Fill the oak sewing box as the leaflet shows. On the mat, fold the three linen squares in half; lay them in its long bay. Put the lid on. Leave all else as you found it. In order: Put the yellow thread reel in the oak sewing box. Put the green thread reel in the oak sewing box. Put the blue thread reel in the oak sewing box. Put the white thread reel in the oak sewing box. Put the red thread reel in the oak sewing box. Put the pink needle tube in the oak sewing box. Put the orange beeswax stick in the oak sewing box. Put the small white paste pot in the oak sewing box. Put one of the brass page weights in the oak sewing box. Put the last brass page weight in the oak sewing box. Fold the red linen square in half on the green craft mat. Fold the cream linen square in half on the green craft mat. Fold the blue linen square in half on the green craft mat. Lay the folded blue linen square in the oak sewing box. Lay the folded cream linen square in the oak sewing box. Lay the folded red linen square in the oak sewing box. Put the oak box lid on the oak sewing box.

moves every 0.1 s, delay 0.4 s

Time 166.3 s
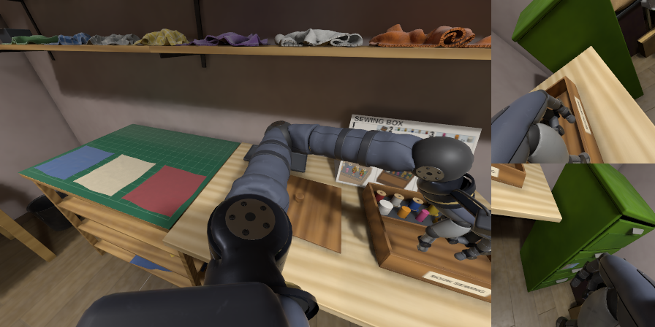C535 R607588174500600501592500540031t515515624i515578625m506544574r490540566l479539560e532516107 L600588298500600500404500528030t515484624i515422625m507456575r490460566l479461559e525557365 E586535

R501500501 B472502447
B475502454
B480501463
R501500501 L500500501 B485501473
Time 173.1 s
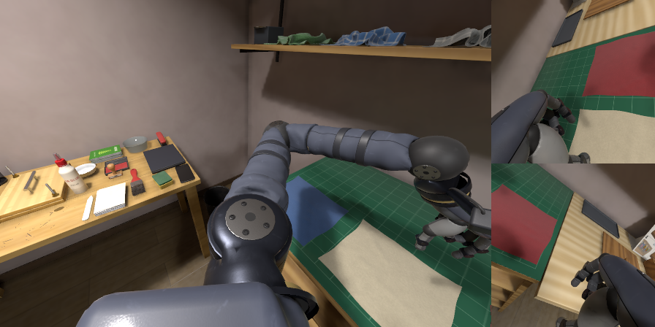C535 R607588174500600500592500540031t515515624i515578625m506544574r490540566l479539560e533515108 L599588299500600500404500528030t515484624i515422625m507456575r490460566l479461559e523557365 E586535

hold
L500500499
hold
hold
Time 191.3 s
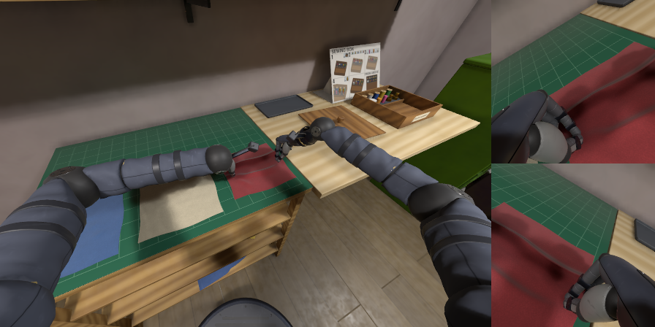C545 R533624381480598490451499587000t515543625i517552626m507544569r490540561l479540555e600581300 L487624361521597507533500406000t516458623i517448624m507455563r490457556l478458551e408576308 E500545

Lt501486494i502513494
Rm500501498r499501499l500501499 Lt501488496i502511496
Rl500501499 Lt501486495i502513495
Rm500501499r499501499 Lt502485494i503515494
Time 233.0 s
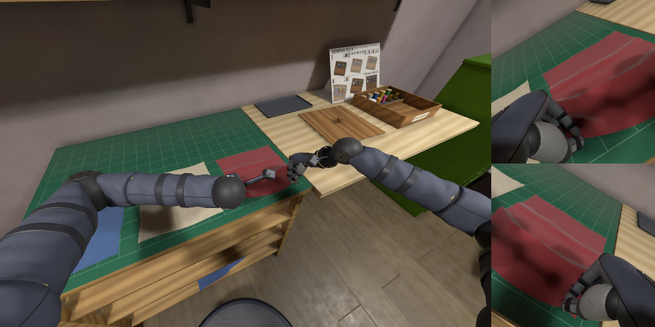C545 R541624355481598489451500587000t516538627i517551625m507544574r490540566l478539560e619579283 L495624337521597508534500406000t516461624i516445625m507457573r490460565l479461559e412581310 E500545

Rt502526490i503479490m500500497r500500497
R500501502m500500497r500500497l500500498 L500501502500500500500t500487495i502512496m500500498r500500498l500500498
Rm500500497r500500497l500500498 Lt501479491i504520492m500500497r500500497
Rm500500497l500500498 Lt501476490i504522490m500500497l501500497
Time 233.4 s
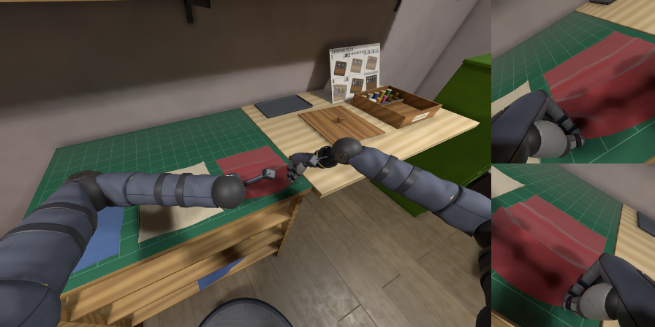C545 R541624355481598489451500587000t515541626i517549625m507544570r490540563l479539557e619579283 L495623336521597508533500406000t516459626i517447626m507456574r490460566l479461560e412581310 E500545

Rm500500497r500500497l500501498 Lm500500497r500500497l501499497
Rm500500497r499501498l500501498 Lt502475491m500500497r500500497
R500501499t503524491i503480491 L500500499t502477491i504520491
R501498497t502513495i501490495m500500502r500500502l500500502 L501498497t501487495i502510495m500500501r500500501l501500501
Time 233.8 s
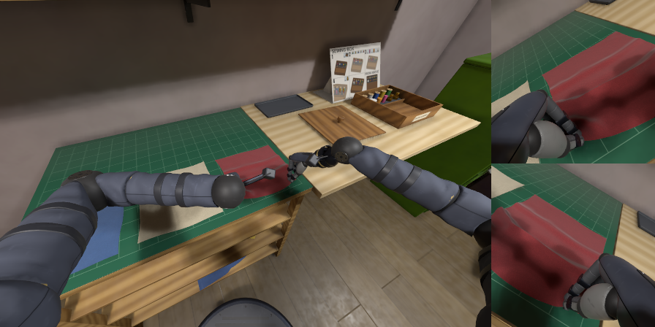C545 R541624355481598489451500587000t514542626i517550625m507544567r491540560l479539554e619579282 L495623336521597508533500406000t516459625i517450625m507456572r490460564l479461558e412580309 E500545

R502495495t501504497i500497498m500500506r500501505l500499503 L502495496t500497498i500501499m500500504l500500502
R502491497t501488500i498513501m500501508r500500505l500499507 L502491497t500509499i498488500m500500505
R501488499t501496499i499505500m500500506 L501488498t500505499i500496500r499500502l500500502
R500487500t501489500i499512500m500500505r500500502 L500488500t500512500i499489500l500500502
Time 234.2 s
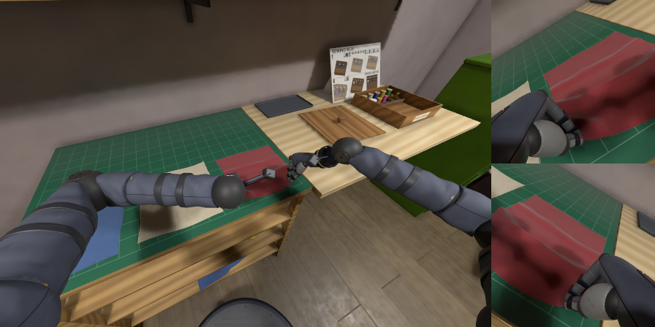C545 R541624354481598489451500587000t514543625i517551626m507544564r490540558l479540552e619579282 L495623336521597508534500406000t515458625i517449626m507456569r491460561l479460555e412580309 E500545

R500488500t500497500i500502500m500500502r500500502 L499488500t500505500i500497500r500500502
R500488500t500489500i499510500m500500501r500500502 L500488500t500511500i499490500r500500502
R499490502t500496500i499504500r500500502 L499489502t500504500i499496500l500501501
R496494510t500490500i499509500 L496494510t500509500i499491500
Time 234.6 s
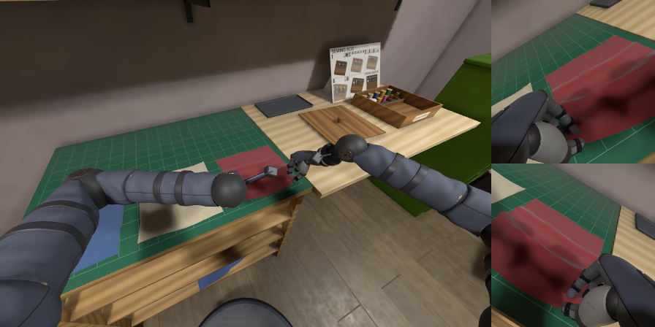C545 R541620353481598489451500587000t515536625i516558626m507544572r490540563l478539559e620578281 L495619335521597508534500406000t515463624i516442626m507456574r490460564l479460558e413579310 E500545

R492498518t500498500i500503500 L493499517499500500500t500504500i500496500
R491500521t500492500i500508500 L492500520t500508500i500492500e491494498
R491500520499500500500t500497500i500503500 L492500520t500504500i500497500e491494498
R492499520t500492500i500508500 L493500519t500507500i500493500e492496498
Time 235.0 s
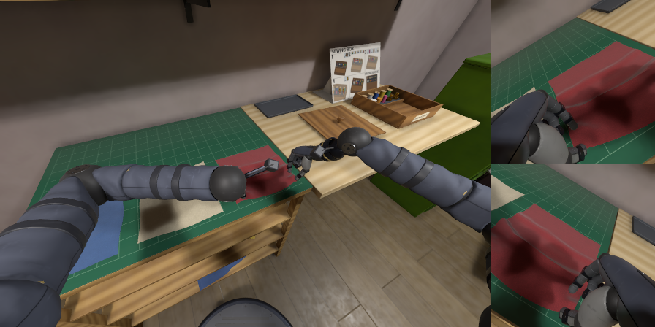C545 R541615354481598489451500587012t515528625i515566625m507544574r490540565l478539559e620576282 L495614336521597508533501406013t515473624i515434625m507456574r490460566l479461559e413577311 E500545

R492500520t500497500i500503500 L493500519t500504500i500496500e493497498
R492500520t500493500i500507500 L492500519499500499500t500507500i500493500e494496498
R492500520500500499500t500497500i500503500 L492500519t500504500i500497500
R492499520t500493500i500507500 L492500519t500506500i500494500
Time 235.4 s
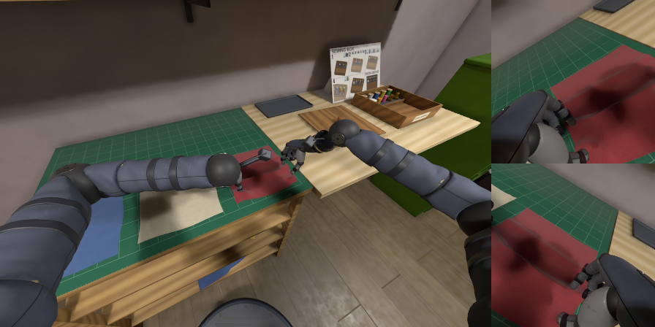C545 R537615363481597488451501587022t515521625i515573626m507544574r490540566l478539560e615577288 L492615344521598507533500406023t515480624i515427626m507456574r490460566l479461560e410575310 E500545

R492500520t500496500i500503500 L493500519500501500500
R492500520500500500500t500493500i500506500 L493500519t500506500i500494500
R493499517 L493499517
R496499510 L496499510
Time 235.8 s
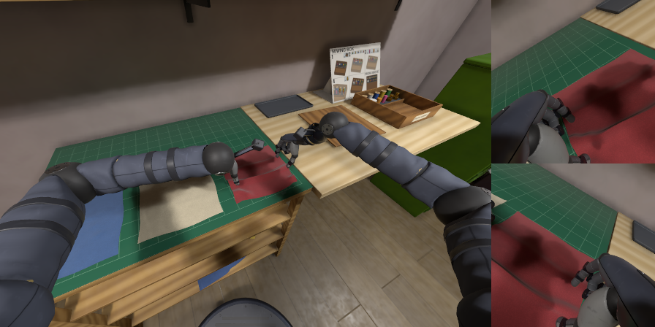C545 R534615371481597487451502587032t515515625i515579626m507544574r490540566l478539560e608577295 L489615352522597506533498406033t515486624i515420626m507456574r490460566l479461560e407574309 E500545

hold
L500500499500500500500
R500500499
hold
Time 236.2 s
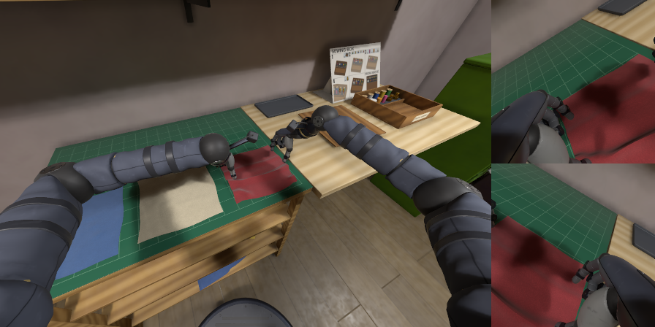C545 R531615379482597487451502587042t515508625i515586626m507544574r490540566l478539560e600577301 L486615360522597505533498405042t515492624i515414626m507456574r490460566l479461560e406573308 E500545

Rt500499500i500502500 Lt500502500i500499500
R500504499 L500504500
R501509498t500498500i500503500 L501508499i500498500
R501512498 L501512498t500501500i500498500
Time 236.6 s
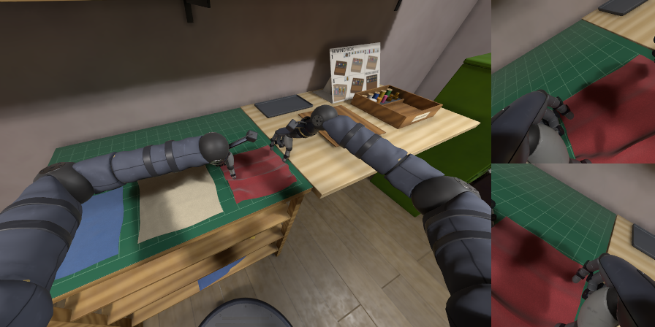C545 R531615379481597487451502587043t515507625i515586626m507544574r490540566l478539560e600577301 L486615360522597505532498405043t515492624i515414626m507456574r490460566l479461560e406573308 E500545

R501513498t500497500i500502500 L501513498t500502500i500497500
R501513498 L501512499
R501512498 L501511499
R501510498 L500509498
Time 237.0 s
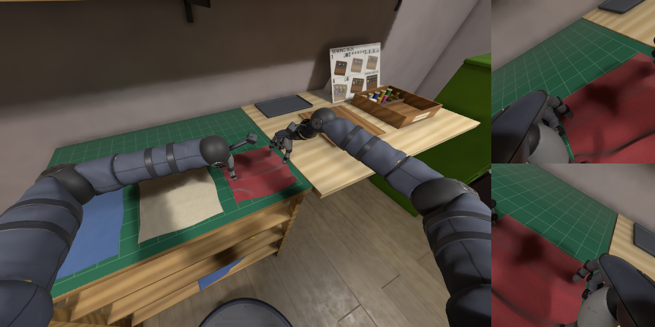C545 R531617379482597487451502587045t515506625i515588626m507544574r490540566l478539560e600578301 L486617360522597505533498405045t515494624i515412626m507456574r490460566l479461560e406574308 E500545

R501506499 L500506499
R500503500 L500504500
R500503500 L500504500e500498501
R500504500e501499500 L500503500
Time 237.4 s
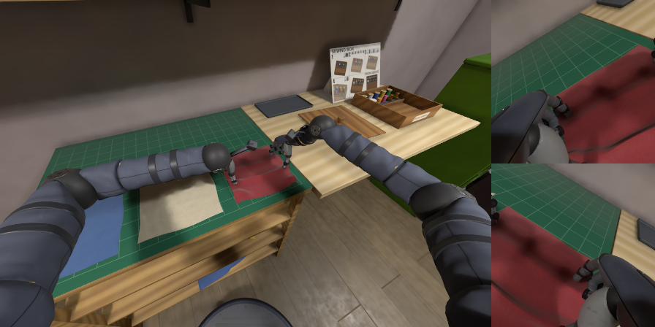C545 R531623378482597487451502587048t515504625i515590626m507544574r490540566l478539560e601580300 L486622359522597505533498405048t515496624i515410626m507456574r490460566l479461560e406577307 E500545

R500505500i500499500 L500504500
Rt500504500i500494500m500500499r500500499l500500499
Rt501508500i501491500m500500497r500500497l501500497 L500504500
hold
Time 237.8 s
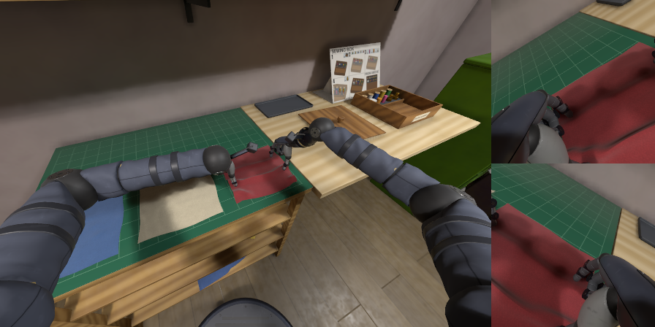C545 R532624378481597488451502587048t515504625i515590626m507544574r490540566l478539560e601581300 L486623359522597506533498405048t515496624i515410626m507456574r490460566l479461560e406577308 E500545

Rt500505500i500493500m500500497r500500497l501501497
Ri500495500m500500497r500500497l500500498
Rt500502500m500500497l500500498 Lt500499500i500501500
Rt500501500i500496500m500500499r500500499l500500499 Lt500496500i500503500
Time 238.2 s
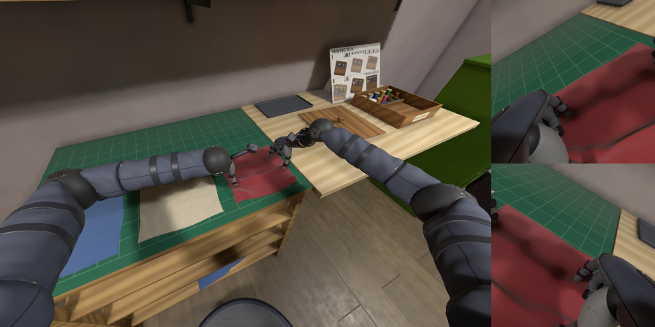C545 R532624379481597488451501587044t515506625i515588625m507544572r490540564l479539558e601581300 L486624359522597507533499405048t515496624i515410626m507456574r490460566l479461560e406577308 E500545

Rt500499500i500499500m500500503r500500502l500500502 Lt501491500i501509500m500500498r500500498l500500498
Rt500498500i500501500m500500505r500500504l500500502 Lt501486500i501514500m500500497r500500497l501500497
Rt500499500i500499500m500500505r500500505l500500504 Lm500500497
Ri500499500r500500502l501499502 Lt500488500i500513500m500500497r500500497l501499497
Ri500497500r500500502l500500502 Lt500493499m500500497l500500498
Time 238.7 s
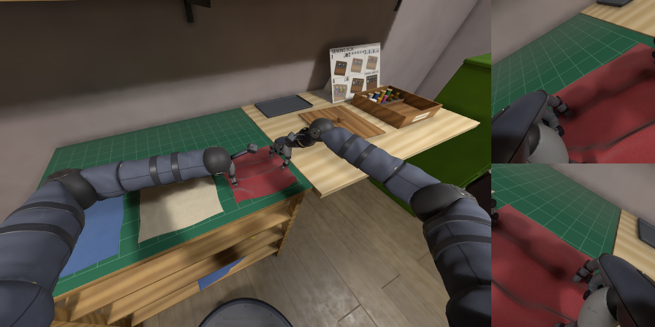C545 R532624379481597488451501587042t515508625i515587625m507544568r490540561l479539555e601581300 L486624359522597507533499405048t515496624i515410625m507456574r490460566l479461560e406577308 E500545

Rt500502500i500495501 Lt500497499i500507499m500500499
Rt500509499i501488500m500500498r500500498l500501499 Lt500502500i500503500m500500502r500500502l500500502
Rt500517499i501481499m500500497l501500497 Lt500507501i500499500m500500505l500500503
Rt501519498i502478498m500500497r500500497l501501497 Lt499505500i499501500
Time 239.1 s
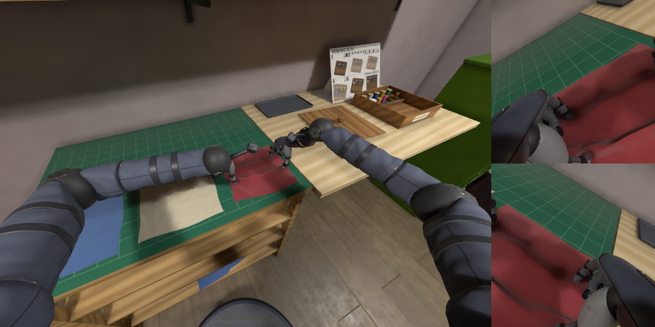C545 R532624379481597488451501587043t515508625i515587625m507544574r490540565l479539559e601581300 L486623359522597507533499405033t516485625i515417626m507456570r490460563l479461556e406577308 E500545

Rt501517497i502479496m500500497r500500497 L500504499498500500500t499504500r500500502l500500502
Ri501486497m500500497l500500498 Lt499501500r500500503
Rt500505499i500496499m500500499 Lt500496500i500503500r500500502
Rt499497501i499506502m500500502r500500502l500500501 Lt501490500i501508500m500500499r500500499l501500499
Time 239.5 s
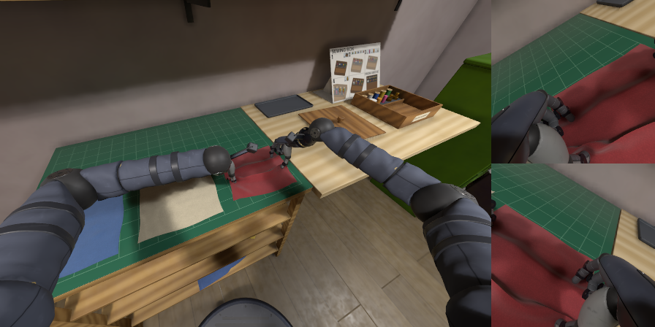C545 R531624379481597488451501587027t515519624i516578625m507544572r490540564l479539557e601581300 L486623359522597507533499405032t516484624i515419625m507456572r490460563l479461557e406577308 E500545

Rt498490502i498514503m500499504l500500503 Lt501485498i502515499m500500497r500500497l501500497
Rt498492502i498510503 Lt501480496i502522497
R500503500499500500500t499490502i498512502m500500502r500500502 Lt501483496i502522496m500500497r500500497l501500497
Rt499492501i498512501m499500502r500500502l500500502 Li501515497m500500497r500500497
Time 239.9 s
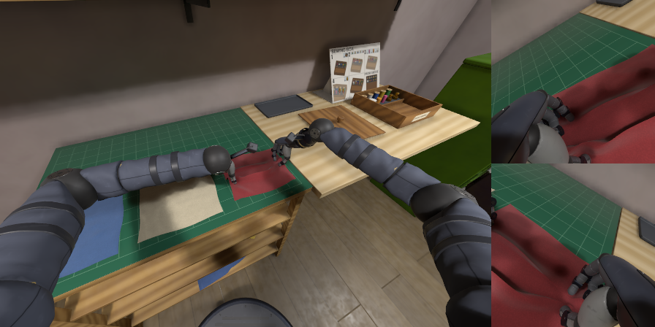C545 R532624378481597487451502587008t517529622i517561622m507544569r491540561l479540555e601581300 L486623360522597506533499405033t515485624i515418625m507456574r490460566l478461559e406577308 E500545

Rt499492501i498513501 Lt500498500i500503500m500500497l500500498
Ri499512501m500500501 L499501501499500500500t499504502i499495502m500500497r500500497l500500498
Rl500499501 Lm500500497l500499498
Rt500497500i499509501 Lt499504502i499495502m500500497r500499498
